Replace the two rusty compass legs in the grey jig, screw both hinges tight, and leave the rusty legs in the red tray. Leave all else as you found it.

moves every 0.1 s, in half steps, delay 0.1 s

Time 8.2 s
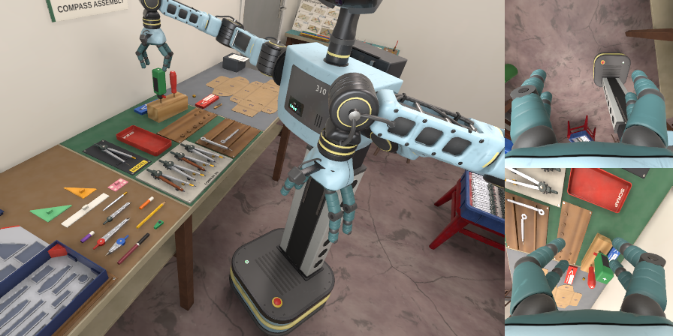C539 R417607537501600499403501524063t519460631i519540631m481540631r481460631e487577555 L540595348500600500442500582112t519566631i519434631m481434631r481566631e615556341

R462548603504562502500
R474558574504546502500
R487552542504526502500
R494538520e502508503
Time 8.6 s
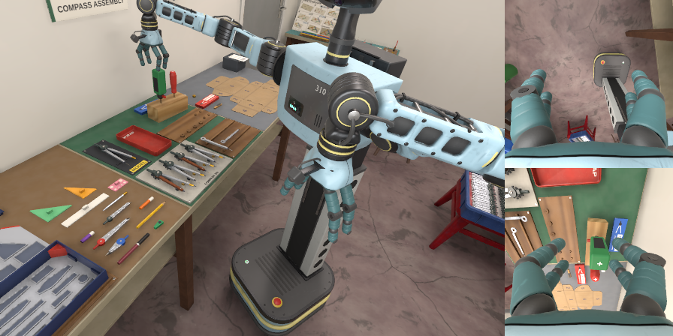C539 R411616552501600499415501552063t519460631i519540631m481540631r481460631e486577554 L540595348500600500442500582112t519566631i519434631m481434631r481566631e615556341

R500520507501504502500e502508503
Re502506503
hold
hold
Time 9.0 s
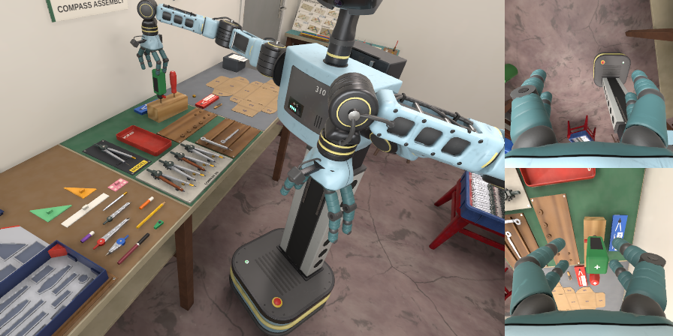C539 R411618553500600500415500553063t519460631i519540631m481540631r481460631e486578554 L540595348500600500442500582112t519566631i519434631m481434631r481566631e615556341

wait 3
R503498498
hold
R504496500
R504496500
hold
hold
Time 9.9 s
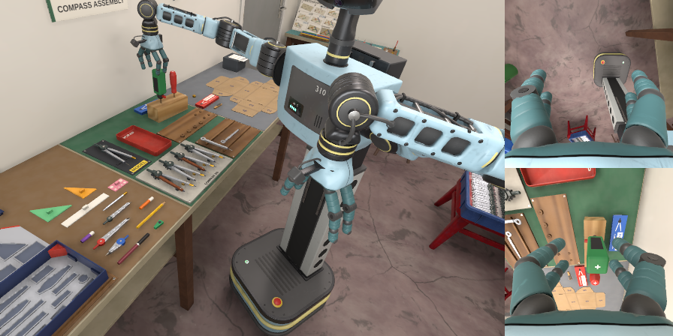C539 R411618552500600500415500553063t519460631i519540631m481540631r481460631e486578554 L540595348500600500442500582112t519566631i519434631m481434631r481566631e615556341

hold
R505498511t500505500i500495500m500495500r500505500
R507500526500502500500
R511502543t500501500i500499500m500499500r500501500
R512506552500504500500t500507499i500488498m500488498r500512498
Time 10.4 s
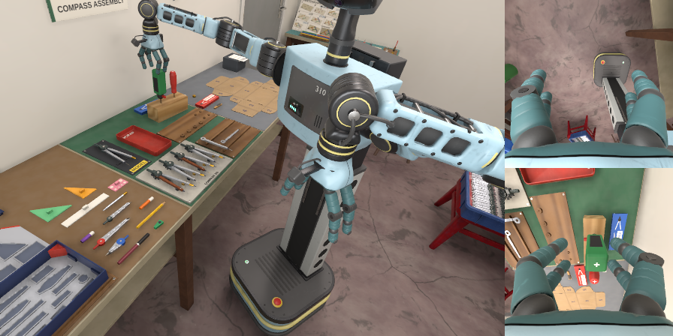C539 R412618556501600500416501554056t519464631i519536631m481536631r481464631e487578555 L540595348500600500442500582112t519566631i519434631m481434631r481566631e615556341

R511514547t500501500i500499500m500499500r500501500
R510526538501504502500t500508499i500490499m500490499r500510499
R507546522501502502500t500498500i500503500m500503500r500497500
R504564509i500503500m500503500r500497500
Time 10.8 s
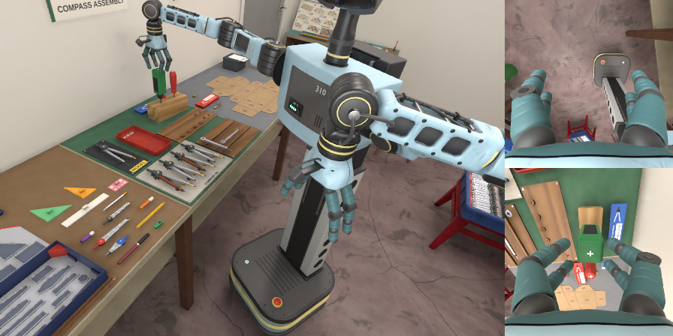C539 R413623563500600500417500556044t519469631i519530631m481530631r481470631e488578556 L540595348500600500442500582112t519566631i519434631m481434631r481566631e615556341

R502576503e507512503 Le502500499
R503578501
R502570499
R504558500
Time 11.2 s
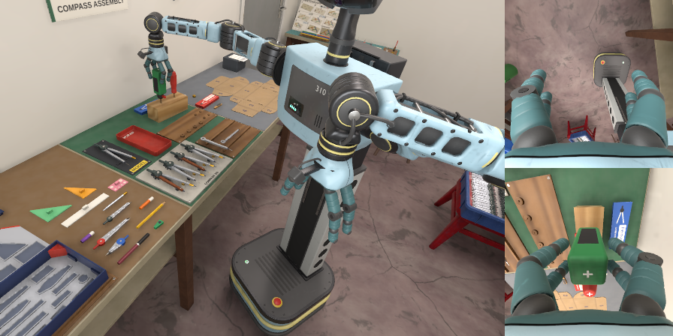C539 R413636563500600500417500556052t519466631i519534631m481534631r481466631e489580556 L540595348500600500442500582112t519566631i519434631m481434631r481566631e615556341

R504540500
R503524501
R502512499
hold
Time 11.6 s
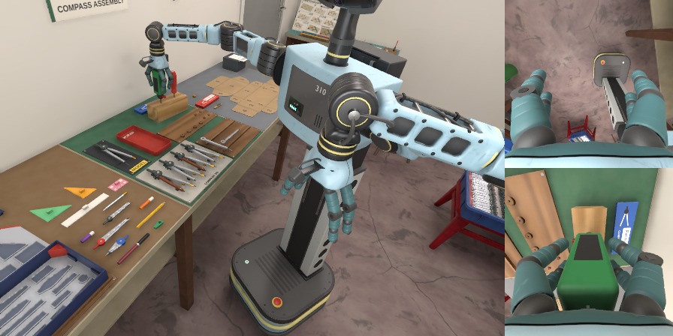C539 R413642563500600500417500556053t519465631i519534631m481534631r481466631e489580556 L540595348500600500442500582112t519566631i519434631m481434631r481566631e615556341

hold
hold
Rt500505500i500495500m500495500r500505500
hold
Rt500505500
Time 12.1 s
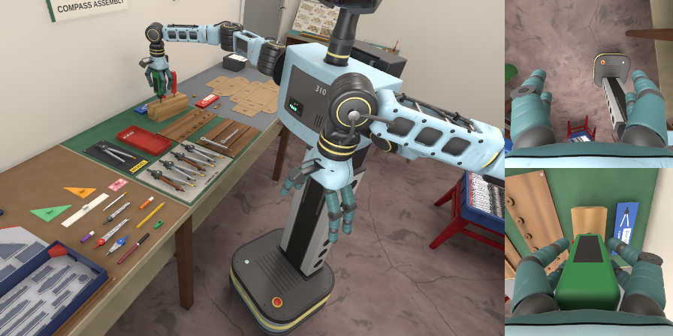C539 R413642563500600500417500556047t519469631i519531631m481531631r481469631e489580556 L540595348500600500442500582112t519566631i519434631m481434631r481566631e615556341

Rt500505500i500495500m500495500r500505500
Rt500505500i500495500m500495500r500505500
Rt500505500i500495500m500495500r500505500
Rt500499500i500501500m500500501r500505500
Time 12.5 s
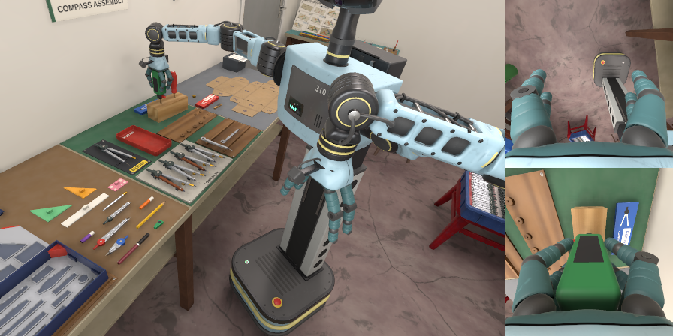C539 R413642563500600500417500556040t519472631i519529631m481528632r481474631e489580556 L540595348500600500442500582112t519566631i519434631m481434631r481566631e615556341

Rt500505499i500492498m500492498r500508498
Rt500515495i500476492m500476492r500522492
Rt500525491i500462484m500463483r500535484
Rt500524491
R504494500t500518494i500471489m500474490r500525490
R504492500
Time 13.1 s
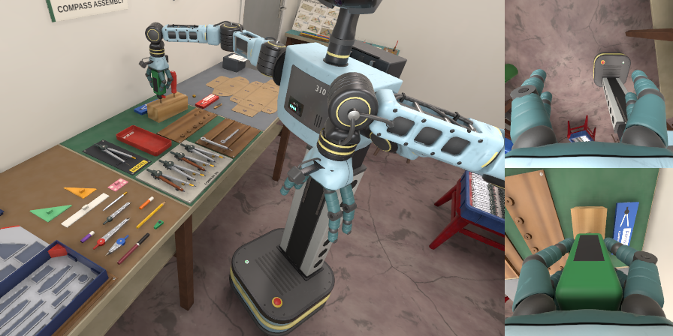C539 R413642563500600500417500556036t519475630i519526631m481524630r481476630e489580556 L540595348500600500442500582112t519566631i519434631m481434631r481566631e615556341

R504490500
R503486498t500521493i500468487m500470488r500529488
R503478498t500518494i500471489m500474490r500525490
R503468498
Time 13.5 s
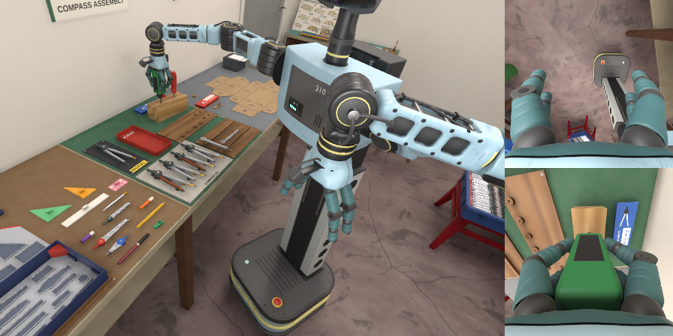C539 R413641563500600500417500556036t519475630i519526631m481524630r481476630e489580557 L540595348500600500442500582112t519566631i519434631m481434631r481566631e615556341

R504458500t499519494i500469488m500472489r500527489
R504448500t499522492i500466485m500469486r500530486
R503440501t499524491i500463483m500465484r500534484
R503436498t500526490i500461481m500464482r500535483
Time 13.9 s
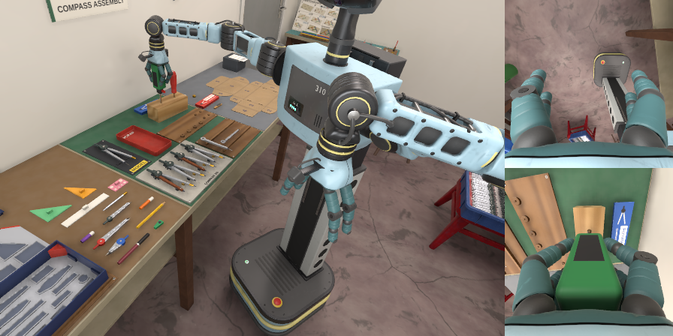C539 R413633563500600500417500556036t519475630i519526631m481524630r481477630e490580557 L540595348500600500442500582112t519566631i519434631m481434631r481566631e615556341

R503438498
R503446498
R503456501
R503468501
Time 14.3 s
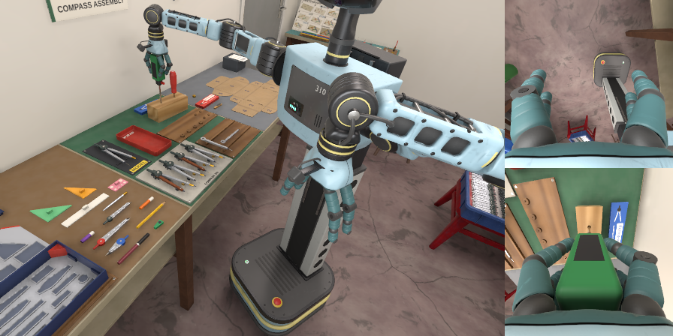C539 R413624563500600500417500556035t519475630i519526631m481524630r481477630e489579556 L540595348500600500442500582112t519566631i519434631m481434631r481566631e615556341

hold
R504490500
R503494498
hold
hold
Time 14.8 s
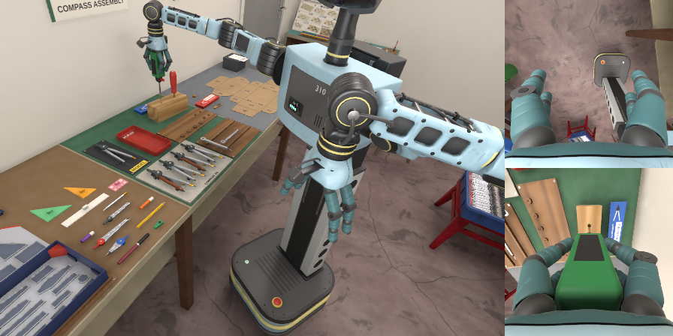C539 R413622563500600500417500556035t519475630i519526631m481524630r481477630e489579556 L540595348500600500442500582112t519566631i519434631m481434631r481566631e615556341

R504496500 L498512501501504497500
R506496501498500501500 L492530503500508493500
L478564510500518486500
L467596519500528481500
L457642540505544475500
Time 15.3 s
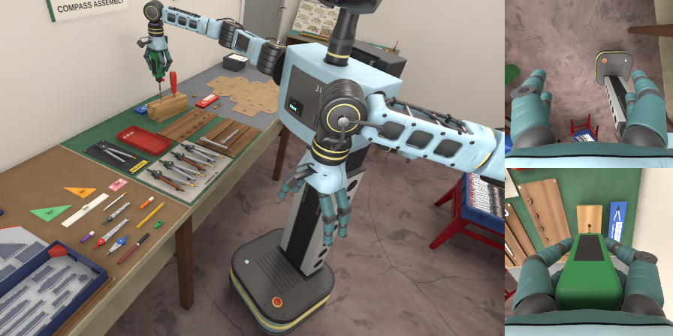C539 R413622563500600499417500556035t519475630i519526631m481524630r481477630e489579556 L538601349506600500447503585112t519566631i519434631m481434631r481566631e609554339

R504496495 L452678566510558475500e373520480
R508496483 L455710607522572479500e352550481
R514496463 L464712647534578486500
R523494433 L478656688546580497500
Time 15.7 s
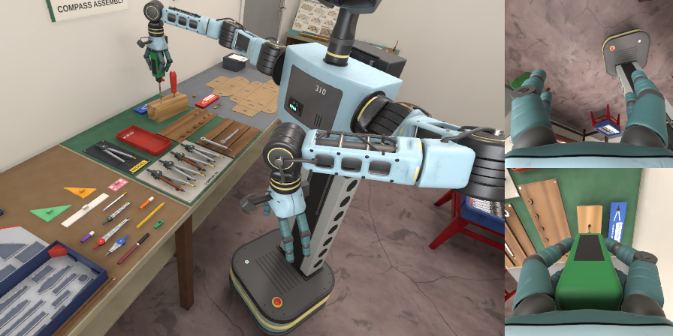C539 R413622562500600499417500556035t519475630i519526631m481524630r481477630e490579557 L530631361521598502479503598112t519566631i519434631m481434631r481566631e585559337

R535494406e522512512 L490584718555576508500
R544494379e521514510 L500528740564570518500e409544521
R549496362 L508506752570560524500e413548527
R550496352 L506500758573550532500e413558532
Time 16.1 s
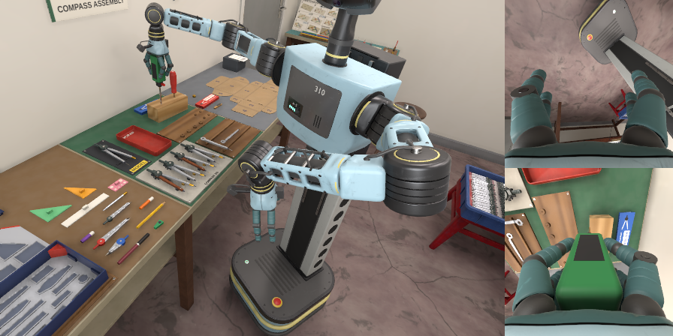C539 R418622546499600500417499556035t519475630i519526631m481524630r481477630e494581559 L527646397524595521523473594112t519566631i519434631m481434631r481566631e567567340

R549498347 L501500754575538540500e420574535
R549496347e488496493 L490498739576526544500e424584541
R551496346 L479498723575516549500e433590548
R552496348 L461498694571504554500e443584551
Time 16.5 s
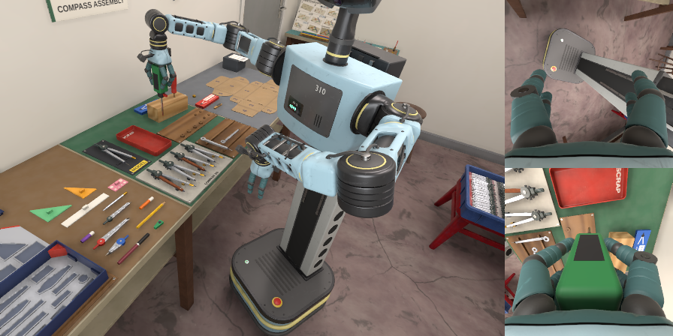C539 R426622521499600500417499556035t519475630i519526631m481524630r481477630e492581558 L526647440513584553550448569112t519566631i519434631m481434631r481566631e553580347

R551496346 L443498667564494559500e454584551
R551496346 L426498629556484561500
R549496347 L414496596549478561500
R551496346 L401496554538470563500
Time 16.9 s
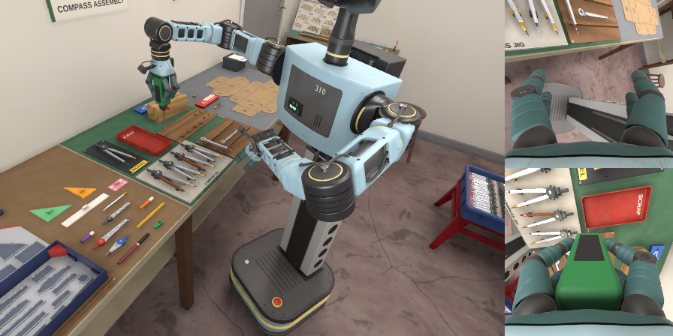C539 R434622496499600500417499556035t519475630i519526631m481524630r481477630e483578552 L515647467488561578566446552112t519566631i519434631m481434631r481566631e546595355

R551496346 L390498518529464564500
R551496346 L382500479519458566500
R550496349 L378502448509454566500
R547498355498502501500e435472399 L384494420497452562500
